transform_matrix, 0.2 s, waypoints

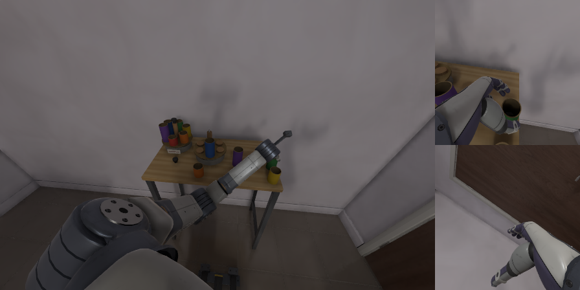R 536 -244 412, 88 47 11, 46 -89 5, 96, tips 15 -12 123, 21 106 124, 4 106 125, -13 107 122, -28 104 102. L 736 209 101, 56 -34 -76, -51 -86 0, 67, tips 15 -6 125, 24 -88 125, 6 -88 126, -10 -40 66, -22 -39 60. Head 41 37. Camera 116 57 588, 61 52 -60, 65 -76 0
right matrix: -0.115 0.463 0.879 0.536 -0.006 -0.885 0.465 -0.244 0.993 0.048 0.105 0.412; gripper: 0.096; thumb: 0.015 -0.012 0.123; index: 0.021 0.106 0.124; middle: 0.004 0.106 0.125; ring: -0.013 0.107 0.122; little: -0.028 0.104 0.102
left matrix: 0.652 -0.513 0.558 0.736 -0.389 -0.858 -0.335 0.209 0.651 0.002 -0.759 0.101; gripper: 0.067; thumb: 0.015 -0.006 0.125; index: 0.024 -0.088 0.125; middle: 0.006 -0.088 0.126; ring: -0.010 -0.040 0.066; little: -0.022 -0.039 0.060
head: 0.708 0.645

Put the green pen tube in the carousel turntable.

right matrix: -0.116 0.462 0.879 0.536 -0.006 -0.885 0.465 -0.244 0.993 0.048 0.105 0.412
left matrix: 0.649 -0.521 0.554 0.741 -0.395 -0.854 -0.339 0.207 0.650 0.001 -0.760 0.081; index: 0.024 -0.087 0.125; middle: 0.006 -0.087 0.125; little: -0.021 -0.039 0.059
